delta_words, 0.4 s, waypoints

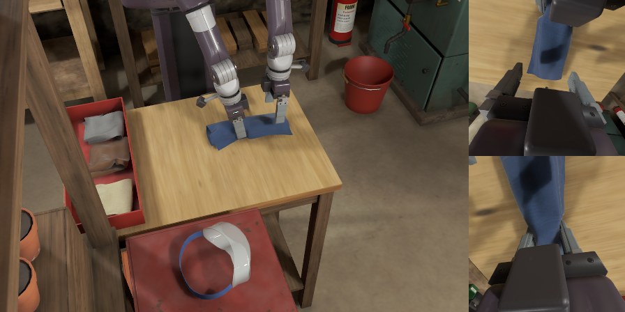R -15 1056 1087, 18 98 -1, 24 -5 -97, 49. L 96 1002 1113, -5 100 -7, -24 6 97, 94. Base. Camera 1874, -2 74 68, 100 3 0

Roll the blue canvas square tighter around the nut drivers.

R right 0 tipaway 0 close 2 L right 0 B494511500
